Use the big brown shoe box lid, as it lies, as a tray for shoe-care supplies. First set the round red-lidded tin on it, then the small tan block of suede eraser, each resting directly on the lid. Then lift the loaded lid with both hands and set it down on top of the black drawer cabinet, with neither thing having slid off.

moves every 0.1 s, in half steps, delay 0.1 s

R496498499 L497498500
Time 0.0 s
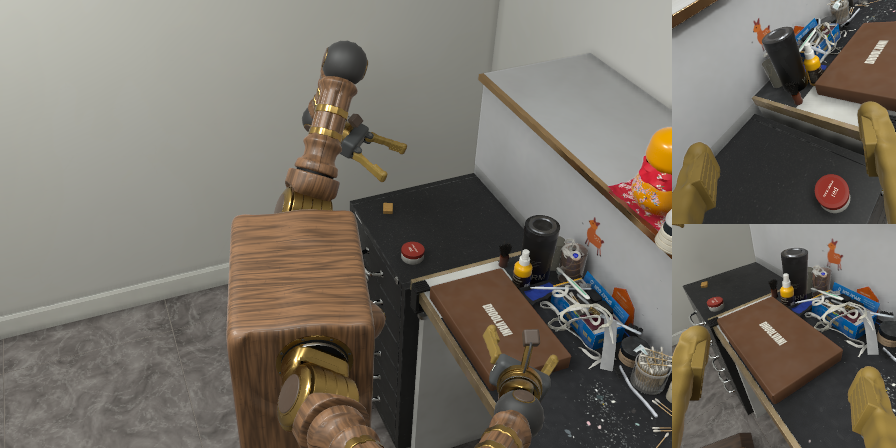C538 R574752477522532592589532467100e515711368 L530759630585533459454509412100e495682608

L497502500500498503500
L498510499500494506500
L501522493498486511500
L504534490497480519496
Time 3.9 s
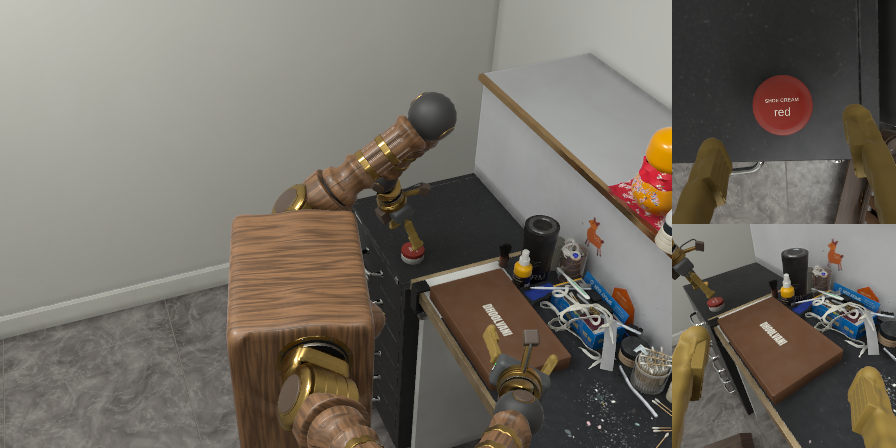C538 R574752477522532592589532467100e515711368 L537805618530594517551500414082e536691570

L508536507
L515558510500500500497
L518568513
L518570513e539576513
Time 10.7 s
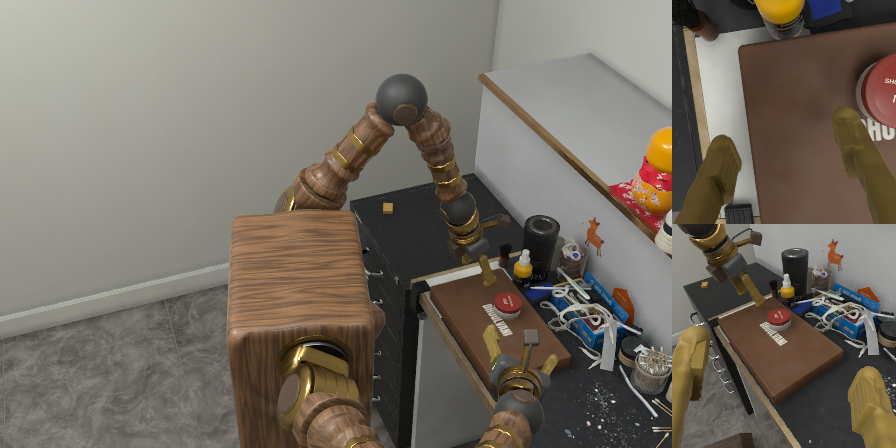C538 R574752477522532592589532467100e515711368 L574793572531594516545500411068e520673553

L437524620503462500500e545536534
L437526620503462500500
L437526620503462500495
L439524619503464500500
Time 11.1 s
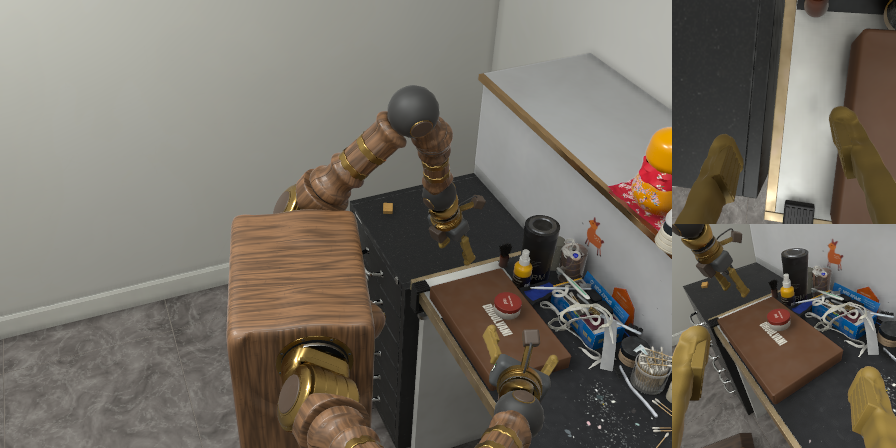C538 R574752477522532592589532467100e515711368 L563797595526593524566501425065e526678552

L440522617503464500497
L439522619501464498500
L437524620503464500497
L439522619503464500500
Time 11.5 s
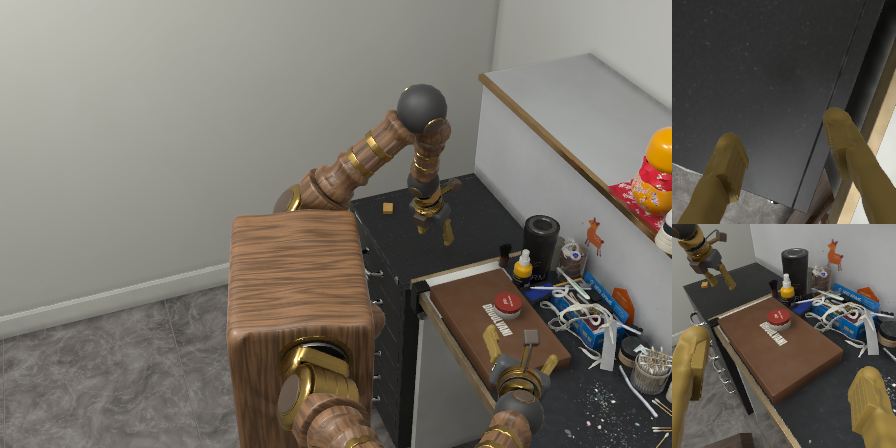C538 R574752477522532592589532467100e515711368 L553801616521593530580501441057e530683564

L438522616503462500497
L438522616503462500500
L438522616501462498497
L439522619503464500500
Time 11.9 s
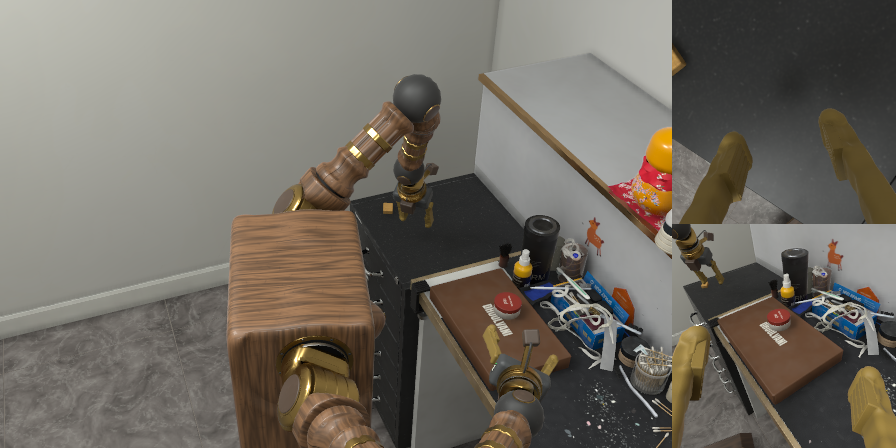C538 R574752477522532592589532467100e515711368 L543805636514593534592501460051e529687581

L440520617504464498500
L444520610504466498500
L450516600503470497497
L461512578501476498500
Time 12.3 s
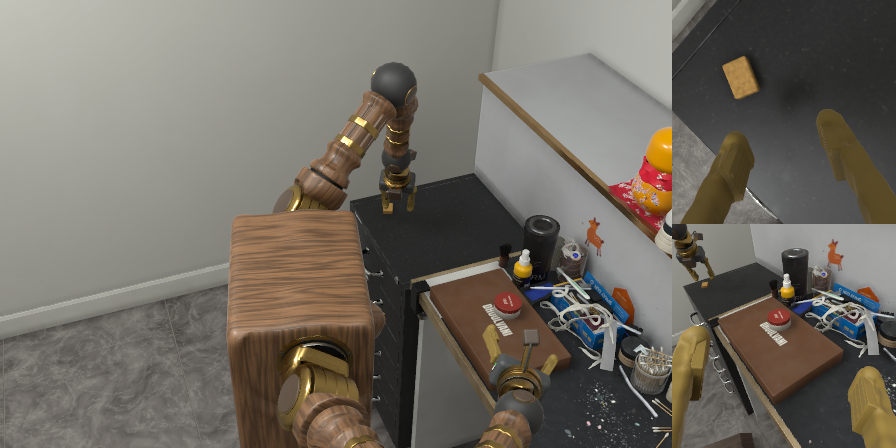C538 R574752477522532592589532467100e515711368 L533809657507592538598501481048e518690602

L471508554501482498500
L483504528
hold
hold
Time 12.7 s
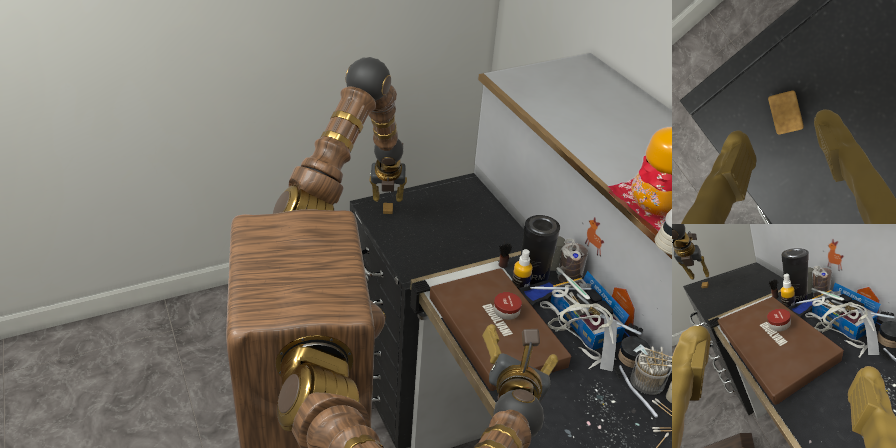C538 R574752477522532592589532467100e515711368 L528811668503592538600500492045e507693613

hold
L498498499
L498500499
L500510503
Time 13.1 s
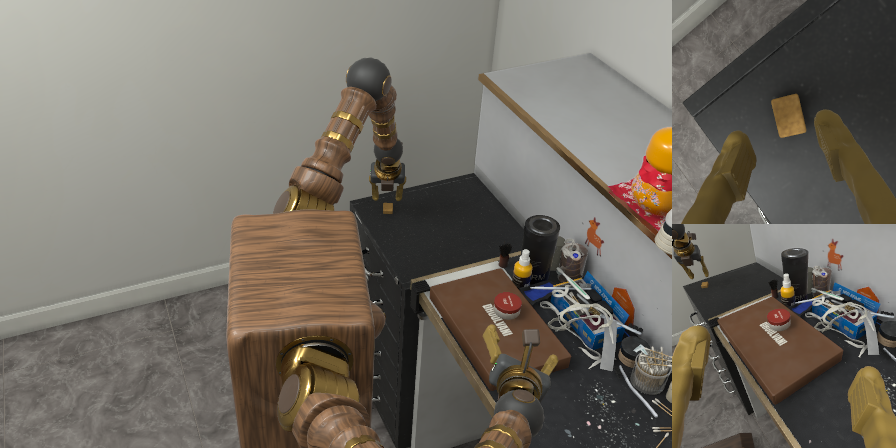C538 R574752477522532592589532467100e515711368 L528811669503592539600500493045e507694613

L501526508500502500497
L501548517
L502560523
L500556521
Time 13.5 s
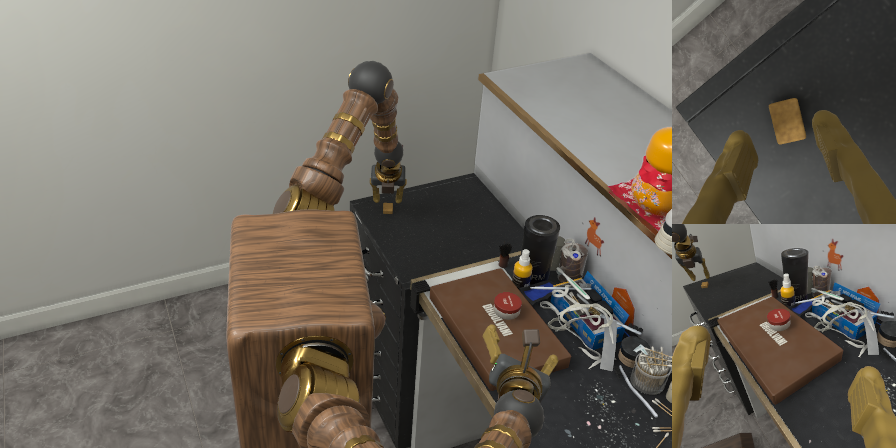C538 R574752477522532592589532467100e515711368 L528813670503592539600500493043e509697615

L500542516
L498522509
hold
hold
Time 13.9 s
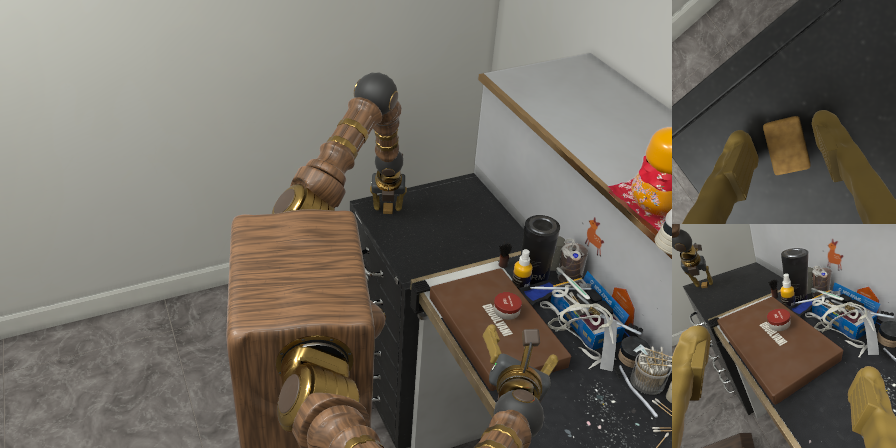C538 R574752477522532592589532467100e515711368 L529823673503592538600500493042e512705618

hold
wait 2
L498500496
hold
hold
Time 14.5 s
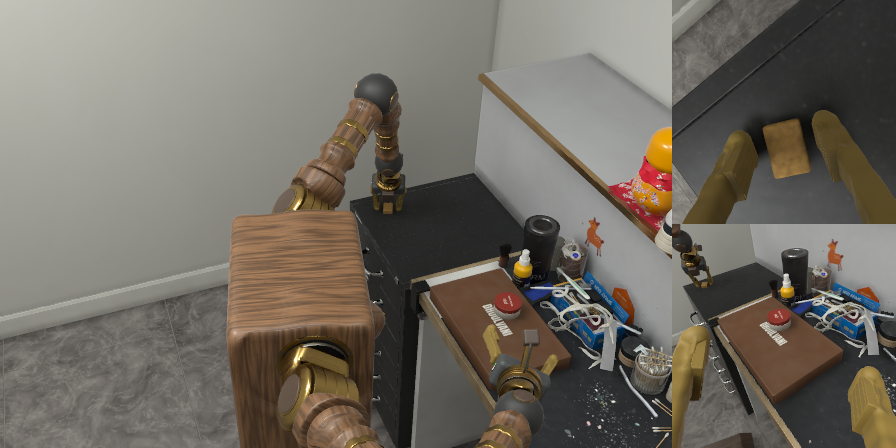C538 R574752477522532592589532467100e515711368 L529823674503592539600500492042e512705618

L498498496
hold
hold
hold
L497500497502502501468
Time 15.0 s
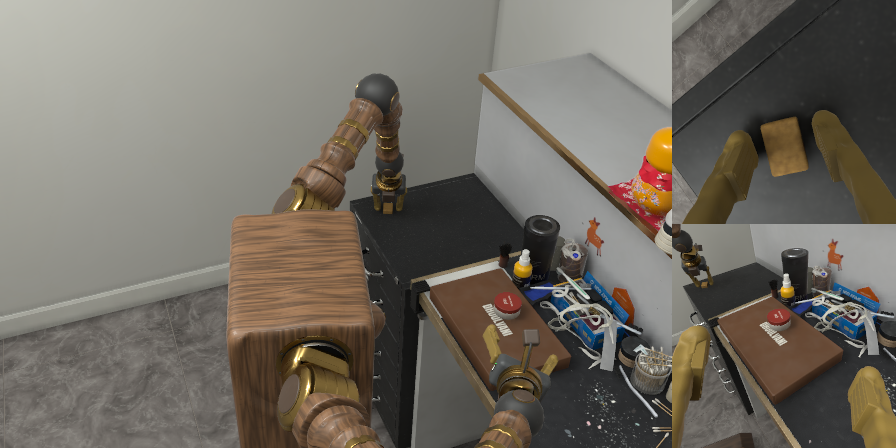C538 R574752477522532592589532467100e515711368 L529823673503592539600500492042e512705618

hold
hold
hold
hold
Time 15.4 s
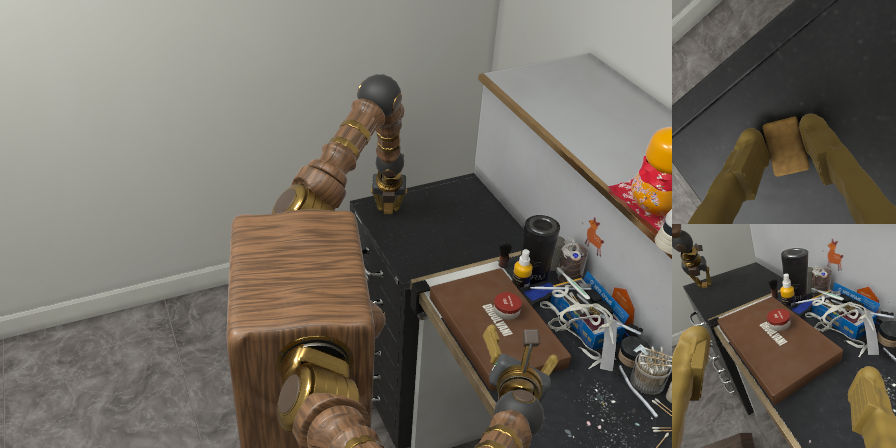C538 R574752477522532592589532467100e515711368 L529823673503592539600501492025e514705617

hold
L497492497
L497480495
L499458483500502500500
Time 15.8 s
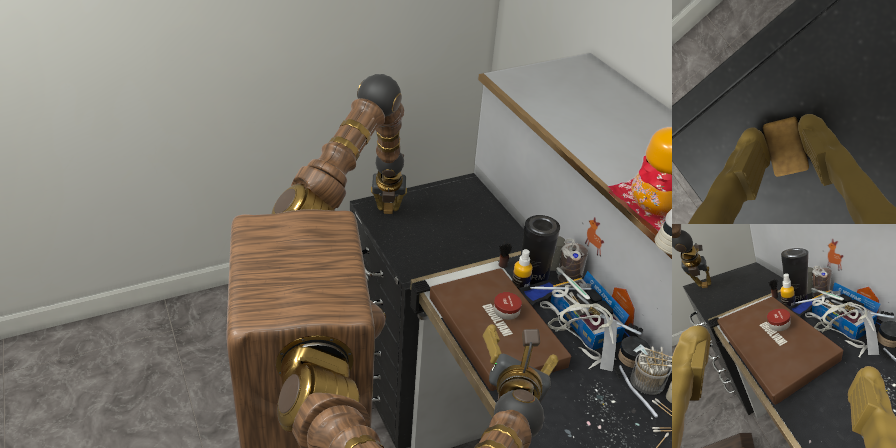C538 R574752477522532592589532467100e515711368 L529822673503592539600501492024e513705617

L504434469500510500500
L512426450500520500500
L524434430500532500500
L530450417500540500500
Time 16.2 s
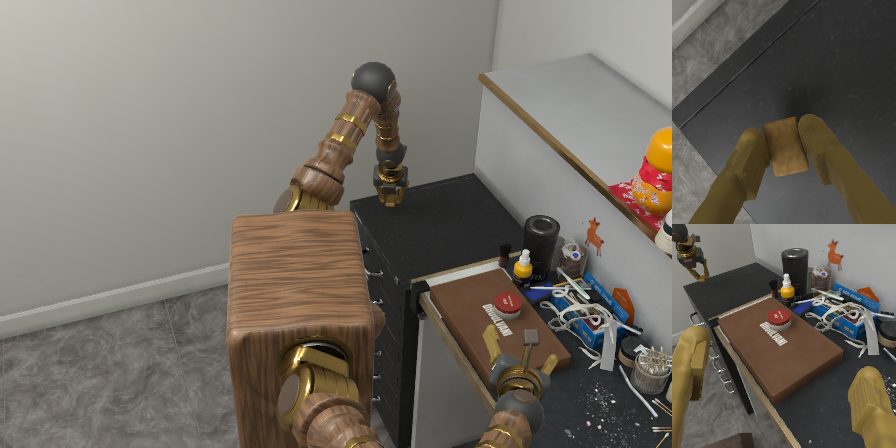C538 R574752477522532592589532467100e515711368 L531812667506592539599500485024e510696613

L534462413499546502500
L532468411499546502500
L532470411497546500500
L532472411498546499500
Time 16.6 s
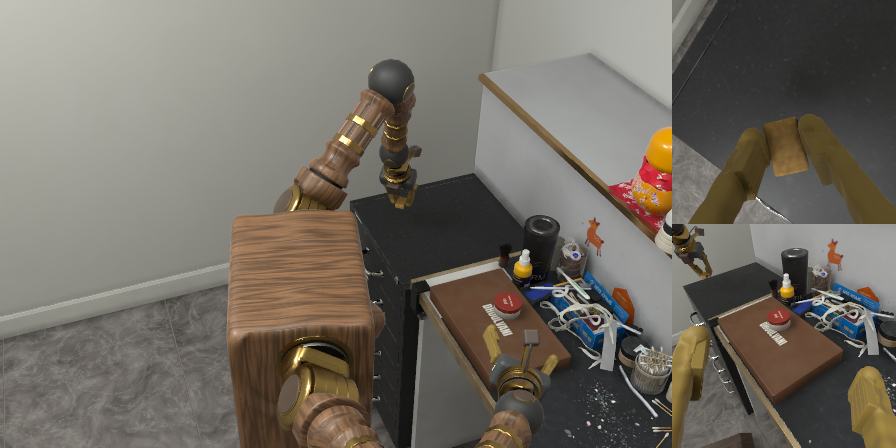C538 R574752477522532592589532467100e515711368 L537804653515592536591501459024e518687598

L532472411498546499500
L532474411499546502500
L534476410497546500500
L534478410497546500500
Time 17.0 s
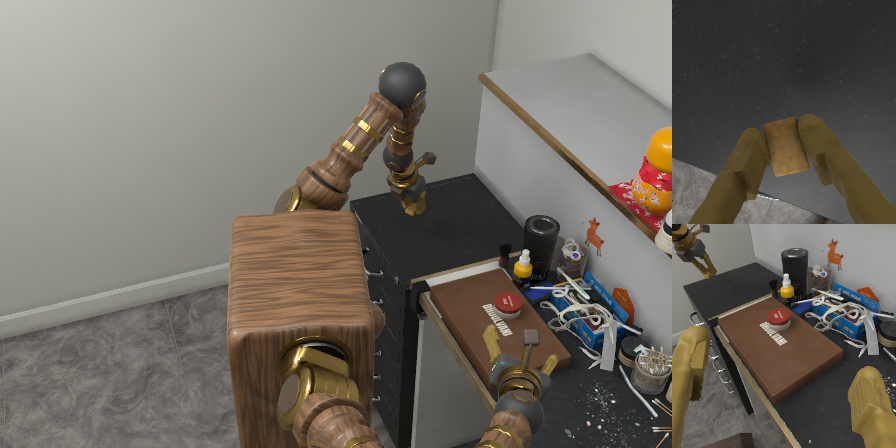C538 R574752477522532592589532467100e515711368 L544798638525592531577501436024e522682585

L534482410498546499500
L535484411500546500500
L534488410500548500500
L534490410497548500500
